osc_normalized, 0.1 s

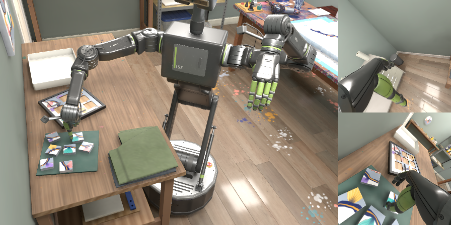R 474 -453 850, 1 0 -100, -79 -61 -1, 57, tips 16 11 124, 24 83 125, 7 82 125, -10 40 66, -21 39 60. L 498 298 1294, 0 0 -100, -100 0 0, 96, tips 15 12 123, 21 -106 124, 4 -106 125, -13 -107 122, -28 -104 102. Base. Camera 1339 241 1871, -74 -19 -65, -30 95 6

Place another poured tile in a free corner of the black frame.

[0.001, 0.023, 0.005, 0.000, 0.000, 0.000, -0.19, -0.006, 0.002, 0.000, 0.000, 0.000, 0.000, -0.006, 0.005, 0.000, 0.000, 0.000, 0.000, 0.000, 0.000, 0.000, 0.000, 0.000, 0.000, 0.000, 0.000, 0.000, -1.00, 0.000, 0.000, 0.000, 0.000, 0.000, 0.000, 0.000, 0.000, 0.000, 0.000, 0.000, 0.000, 0.000, 0.000, 0.000, 0.000, 0.000, 0.000]
